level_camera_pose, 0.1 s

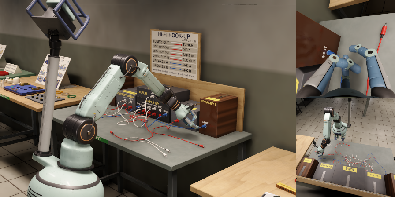R 271 662 2040, 74 67 -2, -65 70 -31, 28, tips 0 28 102, 16 9 146, -17 9 147. Base. Camera 745, 0 24 97, 100 0 0
R568666760574567498435570469028t500500500i500500500m500500500 B500500500

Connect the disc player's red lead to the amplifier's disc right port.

R566668755570569481429570493028m500500499
